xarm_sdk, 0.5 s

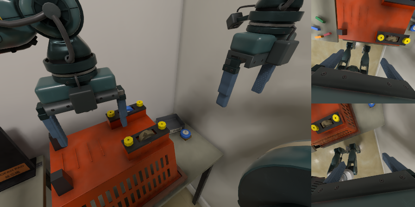R 254 -331 505, 0 0 -100, 0 -100 0, 110. L 354 -25 448, 0 0 -100, 0 -100 0, 110. Base. Camera 110 -40 659, 73 -38 -57, -46 -89 0
right.set_servo_cartesian([254.4, -331.0, 504.9, -180.0, 0.1, 0.0])
right.set_gripper_position(850)
left.set_servo_cartesian([353.6, -24.8, 448.1, -180.0, 0.2, 0.0])
left.set_gripper_position(850)
base.move(0.0, 0.0, 0.0)

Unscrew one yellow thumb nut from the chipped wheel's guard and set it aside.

right.set_servo_cartesian([252.2, -331.4, 505.5, -180.0, 0.0, 0.0])
left.set_servo_cartesian([351.5, -25.2, 449.0, -180.0, 0.0, 0.0])
base.move(10.4, 1.8, -1.0)
